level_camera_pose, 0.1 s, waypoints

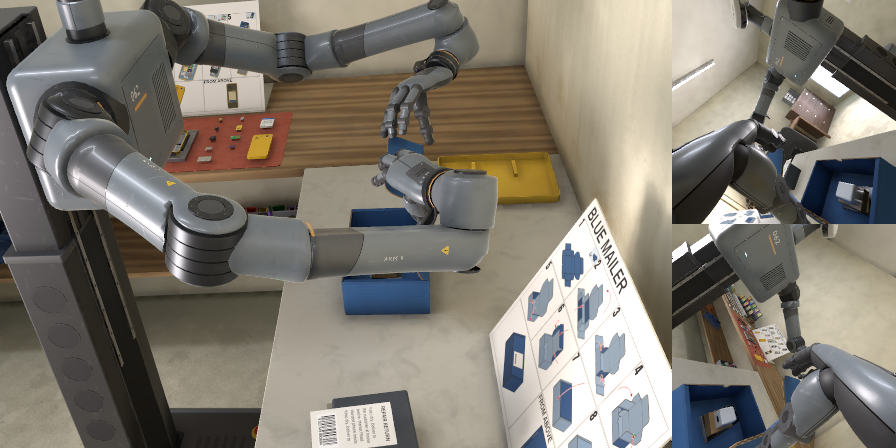R 46 648 1024, -3 81 58, -54 -50 67, 96, tips 17 -13 122, 29 105 124, 6 107 125, -18 107 121. L 73 652 1265, -15 82 -56, 66 50 56, 96, tips 17 13 121, 29 -104 124, 6 -107 125, -18 -107 121. Base. Camera 1686, -5 55 83, 100 10 0
R512662506497581558446450567096t500500500i500500500m500500500r500500500 L518663566485582444566550556096t500500500i500500500m500500500r500500500 B500500500

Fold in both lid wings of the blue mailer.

R511663506 L518664566485582444566550556096t500500501i500498499m500501500r500499500
